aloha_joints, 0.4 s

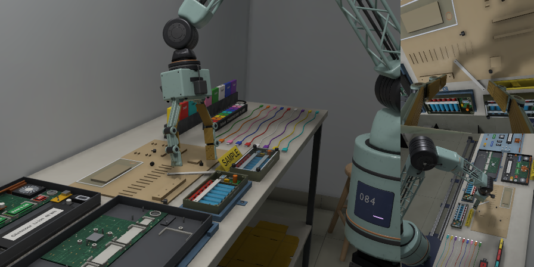R joints 31 33 114 24 42 30, 638 -262 876, 6 29 -96, -98 -15 -11, 129. Torso joints 15. Base. Camera 1403 696 1299, -61 -74 -28, -78 63 2
[0.548, 0.570, 1.984, 0.426, 0.732, 0.516, 0.73, 0.015, 0.000, 0.000, 0.000]

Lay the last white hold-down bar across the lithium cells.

[0.456, 0.552, 2.004, 0.151, 0.638, 0.247, 0.34, 0.015, 0.000, 0.000, 0.000]
